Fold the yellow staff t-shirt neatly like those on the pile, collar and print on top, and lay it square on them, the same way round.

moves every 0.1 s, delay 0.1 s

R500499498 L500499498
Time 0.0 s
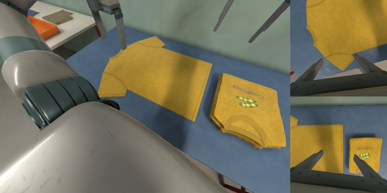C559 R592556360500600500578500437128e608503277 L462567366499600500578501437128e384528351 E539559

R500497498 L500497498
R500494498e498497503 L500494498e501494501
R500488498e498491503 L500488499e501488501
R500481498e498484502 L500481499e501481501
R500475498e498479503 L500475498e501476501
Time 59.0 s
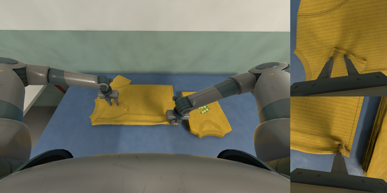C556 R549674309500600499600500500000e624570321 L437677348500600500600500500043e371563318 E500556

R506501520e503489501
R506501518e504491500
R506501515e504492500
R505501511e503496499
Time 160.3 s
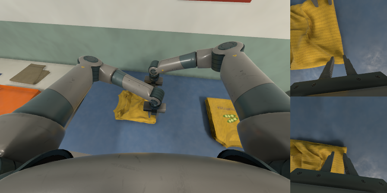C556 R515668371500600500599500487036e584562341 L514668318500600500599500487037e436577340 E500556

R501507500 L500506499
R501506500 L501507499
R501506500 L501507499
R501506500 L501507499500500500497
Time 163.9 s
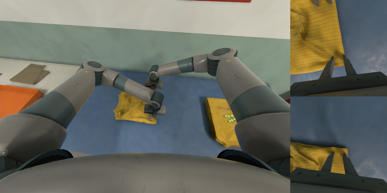C556 R516677373500600500599500487035e583567340 L515677318500600500599500487036e437583339 E500556

hold
L499502499
hold
R500502499
L500501499
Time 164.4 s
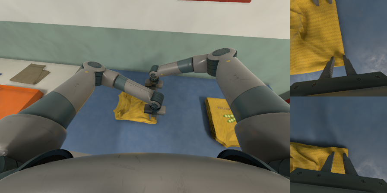C556 R516677373500600500599500487035e583568340 L515677318500600500599500487036e437583339 E500556

L500501499
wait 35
L499502499
hold
R500502499
R500502499500500500491 L500501499500500500490
R501502498 L501501499500500500490
R502502498500500500495 L502502499500500500490
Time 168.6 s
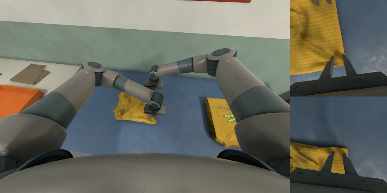C556 R516678373501600500599500487027e583568340 L515677318500600500599500487034e437583339 E500556

R504502498 L504502499500500500496
R504502498500500500492 L504502498500500500490
R505502498 L505501498
R505502498500500500492 L505501498500500500492
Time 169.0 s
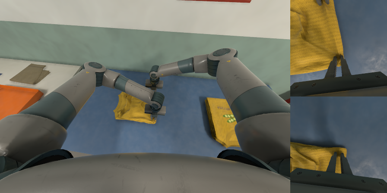C556 R517678373501600500599499487015e584568340 L516678318500600500599500487016e438584338 E500556

R506503498500500500493 L506502498500500500492
R507502498500500500495 L506502498
L505502498
R505502499
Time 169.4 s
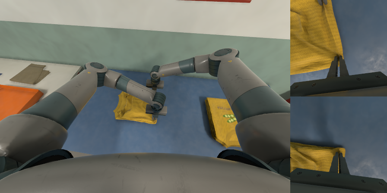C556 R519678372500600500599500488002e585568340 L518678318500600501599500487008e440584338 E500556

L502502499
R502503499
hold
hold
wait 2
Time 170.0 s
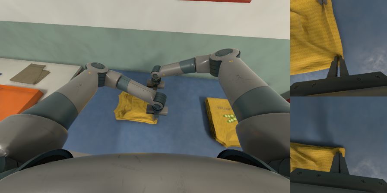C556 R520678372500600500599500488002e586568340 L519678318500600501599500487008e441584338 E500556

hold
hold
hold
hold
hold
R502502499
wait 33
R501500499 L500500499
R501497499 L500497499
R500494499 L499494499
R499491499 L498491499
R498487499 L497487499
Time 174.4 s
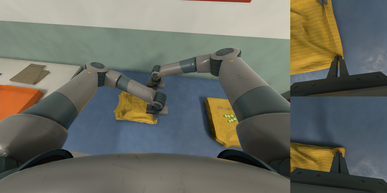C556 R520677372500600500599500488002e586567340 L518677318500600500599500487007e440584338 E500556

R496484499 L496484500
R495481499 L495481500
R495479500 L495479500
R495476500500501500500 L494476500
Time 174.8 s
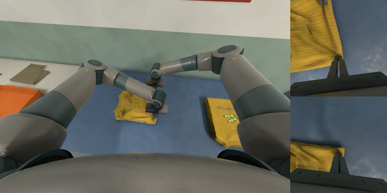C556 R518672372500600500599500487002e586564340 L517672318500600500599500487006e439581339 E500556

R494473500 L493474500499500500500
R493471499 L492471500e489479505
R493469500 L491470499e489477505
R493469500 L491469500
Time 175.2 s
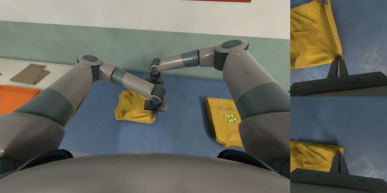C556 R517663372500600500599500487002e586560340 L515663318500600500599500487006e436576340 E500556

R493469500 L491469500500500500500
R493469500 L491469500
R493471500 L491471500
R493472500 L491473500
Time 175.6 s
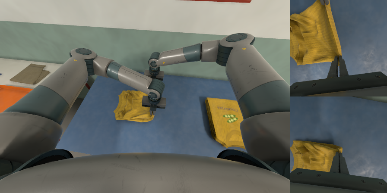C556 R515654373500600500599500487002e586554341 L512654319500600500599500487006e433569342 E500556

R494475500 L492475500
R494478500 L493478499
R495480500 L493481499
R495483500 L494484499
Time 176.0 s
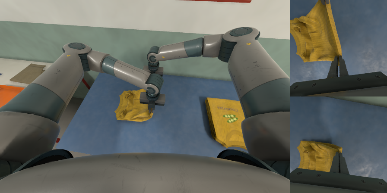C556 R513646373500600500599500486002e586549341 L510646319500600500599500487006e430563342 E500556

R496486499 L495486499
R497488499 L496488499
R498490499 L497490499
R498493500 L498493499
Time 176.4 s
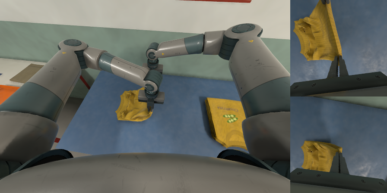C556 R512642373500600500599500487002e585547341 L508642319500600500599500487006e428560342 E500556

R499496499e499498500
Re498497500
hold
R500499499
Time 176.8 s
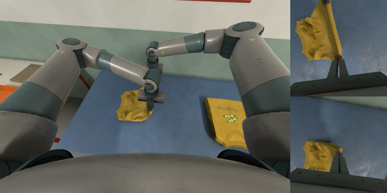C556 R511640373500600500599500487002e585545341 L508640319500600500599500487006e427559342 E500556

hold
hold
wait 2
R498495499 L498496499
R497491499 L497492499e496491500
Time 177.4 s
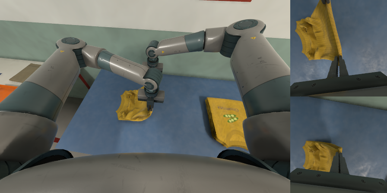C556 R511640373500600500599500487002e585544341 L508640319500600500599500487006e427558343 E500556

R496487499 L496488499e495489500
R496485499 L495485499
R495484500 L494483499
R494481500 L493480500
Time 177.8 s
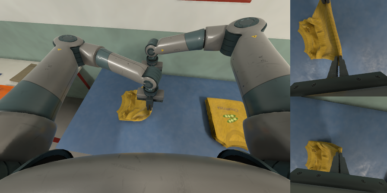C556 R510637373500600500599500487002e584543341 L507637319500600500599500487006e426556343 E500556

R494477500 L492477500
R493473500 L491474499
R492469500500500501500 L490470499
R491466500 L490467500
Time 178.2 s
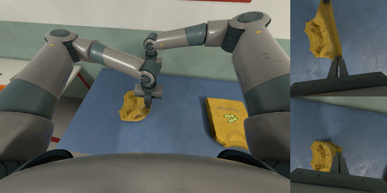C556 R508630374500600500599500487002e583539341 L504630319500600500599500487006e423552342 E500556

R491463500 L489463500
R490460501 L488460500
R490458500 L488458500
R490456501 L488456501
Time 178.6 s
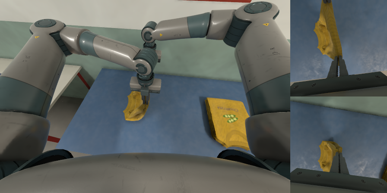C556 R505618374500600500599500487002e582533340 L500618320500600500599500487006e419544341 E500556

R491454501 L489455501
R492454501500499500500 L489454501
R493455501 L490455501
R494456501e490477496 L491457501
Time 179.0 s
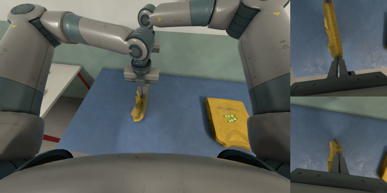C556 R502604375500600500599500487002e580526340 L497604321500600500599500487006e415534339 E500556

R494458500 L492459501
R495460501 L492461501
R495464500 L493464500
R497468500 L494467500e492479492
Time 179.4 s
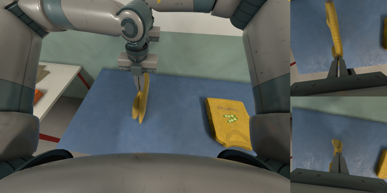C556 R500590376500600500599500487002e577519338 L494591322500600500599500487006e411526337 E500556

R497472500 L496472500
R498475500 L496475500
R498478500 L497478500
R499481499 L497481499
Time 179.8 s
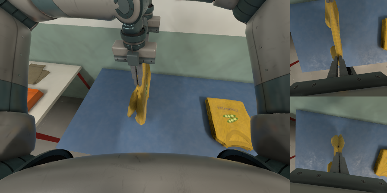C556 R499582376499600500599501487002e576514337 L492582322500600500599500487006e409519334 E500556

R499483499 L498484500
R499485499 L498486499
L499490499
R500495499
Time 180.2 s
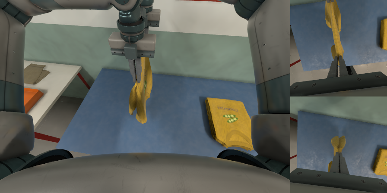C556 R499576376500600500599500487002e575512336 L492577322500600500599500487006e408516333 E500556

hold
hold
hold
hold
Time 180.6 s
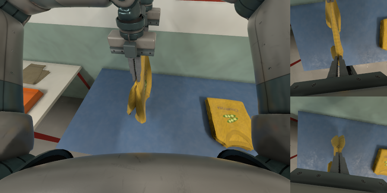C556 R499576376500600500599500487002e574511336 L491576322500600500599500487006e408515333 E500556

hold
hold
R501498498 L502499498
hold
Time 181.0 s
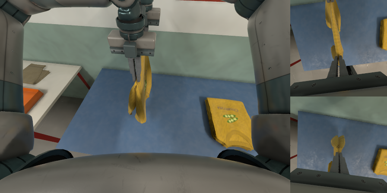C556 R499576376500600500599500487002e574511336 L491576322500600500599500487006e408515333 E500556

hold
L501499498501500500500
hold
hold
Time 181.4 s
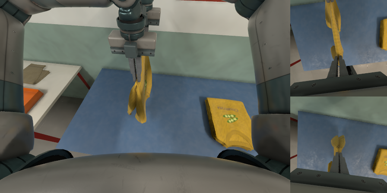C556 R499576376500600500599500487002e574511336 L492576322500600500599500487006e408515333 E500556

hold
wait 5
R502500498500502500500 L499499499500502500500
R503500497500503499500 L498499499500503500500
R504500497500504499500 L497499498500504499500
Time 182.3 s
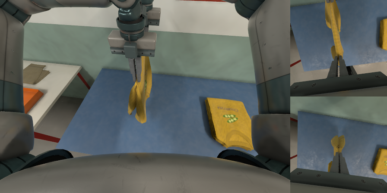C556 R499576376500600500599500486002e574511336 L492576322500600500599500486006e408515333 E500556

R505499496500505499500 L496499498500505499500
R505499496500505500500 L495499497500505500500
R505498495500505500500 L495499497500505500500
R506498494500506500500 L495499497500506500500
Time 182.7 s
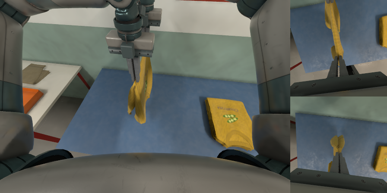C556 R501576375500600500598500481002e576511336 L490576322501600500598499481006e407516332 E500556

R507498494500507499500 L495499496500506499500
R507499493500507499500 L494499496500507499500
R508499491500508499500 L494499495499508499500
R509499490500508499500 L493499494499509499500
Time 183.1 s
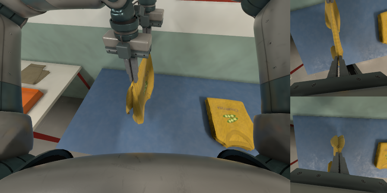C556 R503576374501600499597499474002e577510335 L488576321502600500597499474006e404517332 E500556

R510498488500509499500e507494496 L493499494499509499500
R510498486499510498500 L492498493500510499500
R510498484499511498500 L492498492500511499500
R511498482499512498500 L491498490500512498500
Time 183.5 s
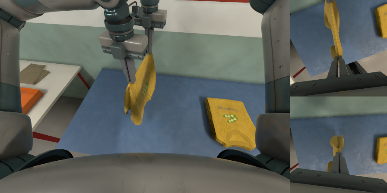C556 R506576370503600499593497464002e580508333 L486576320503600499593497464006e401519331 E500556

R512498481499513498500 L491499490499512498500
R513499478499513498500 L490499489499513498500
R513499476499514498500 L490499488498514498500
R514499473498515497500 L490499488498514498500
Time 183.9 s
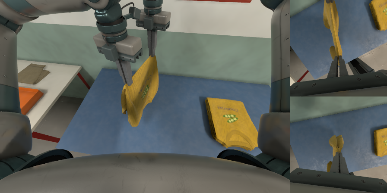C556 R509576364505600498587495452002e584505332 L483576317505600498587495451006e398521330 E500556

R514498470498515497500 L490499487498515497500
R513498468497516497500 L490499485498516497500
R513498466497516497500e511490492 L490498485498516497500
R513498463497516497500e511489491 L490498484497516497500
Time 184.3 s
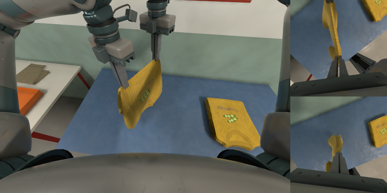C556 R514575355507600495577491437002e588503329 L480575313507600494577491437006e393524329 E500556

R514498461497516496500e511488490 L491498484497517497500
R514499459496517496500e511490491 L491499483496517497500
R513498459496517497500e511490490 L492499483496517497500
R512499457495517497500 L493499482496517497500
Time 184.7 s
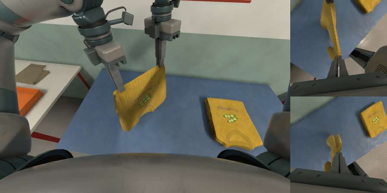C556 R518575343509599490564486425002e592499326 L476575308510599489564486424006e389528328 E500556

R511499456495517497500 L493499482496516498500
R511498456495517497500 L494498482496516498495
R510498456495516497500 L495498482496516498500
R509498456495515498500e511492490 L496498482495515498500
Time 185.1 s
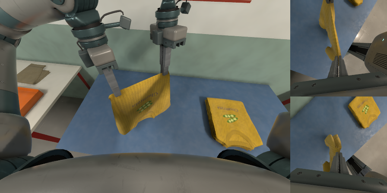C556 R521575330510598483548481415002e596495322 L474575303510598483549480415004e387531328 E500556

R509499457495515498500e511492489 L497499482495515498500
R508499458495514498500e511492489 L497499482495514498500
R507498459495514498500e510493490 L498499483496514498500
R506498461495513499500e510495492 L498499484496513499500
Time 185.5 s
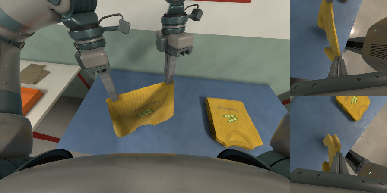C556 R524575316509597477533475409002e600492319 L473575297509597476533475409004e388534329 E500556

R505498463495512499500e510495492 L499499484496512499500
R505499465496511499500 L499499485496511499500
R504499466496510499500 L500499486496511499500
R503499469496510499500 L500498487496510499500
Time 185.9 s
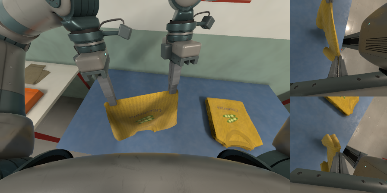C556 R526575305507596471521471407002e603490315 L472575293507596471521470407004e389536330 E500556

R502499471496509499500 L500499487497509499500
R502499474496508500500 L500499488497508500500
R502499476497507500500 L500499489497507500500
R502499478497507500500 L501499490497507500500
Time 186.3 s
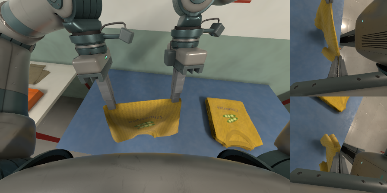C556 R526575296504594467511467406002e605489313 L472575289504594467511467406004e392537331 E500556

R502499479498506500500e504496494 L501499491498506500500
R502499481498506500500 L501499491498506500500
R501499482498505500500 L500499492498505500500
R501499483498505500500 L500499492498505500500
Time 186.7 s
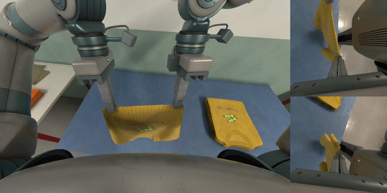C556 R527575289502594465505465407002e607488311 L473575287502593464505464407004e394538333 E500556

R501499485498504500500 L500499493498504500500
R500499489 L500499495499503500500
hold
hold
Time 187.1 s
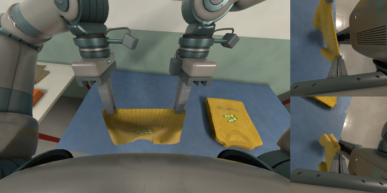C556 R527575285500593463501463407002e608487310 L473575285500593463501463407004e396539334 E500556

R500499498 L500499498
hold
hold
hold
